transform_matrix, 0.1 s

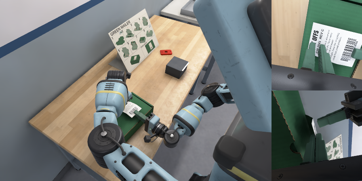R 476 -15 101, 100 1 3, -3 -1 100, 0. L 564 -7 121, 7 -15 -99, -100 -1 -7, 9. Base. Camera 151 356 834, 44 -49 -75, -75 -66 0
right matrix: -0.012 -0.027 1.000 0.476 1.000 -0.012 0.012 -0.015 0.011 1.000 0.027 0.101; gripper: 0.000
left matrix: -0.005 -0.997 0.071 0.564 -0.988 -0.006 -0.154 -0.007 0.154 -0.070 -0.986 0.121; gripper: 0.009
base: 0.000 0.000 0.000

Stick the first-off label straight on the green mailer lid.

right matrix: -0.012 -0.025 1.000 0.476 1.000 -0.011 0.012 -0.015 0.011 1.000 0.025 0.101
left matrix: -0.001 -0.997 0.073 0.564 -0.989 -0.009 -0.144 -0.014 0.145 -0.073 -0.987 0.099
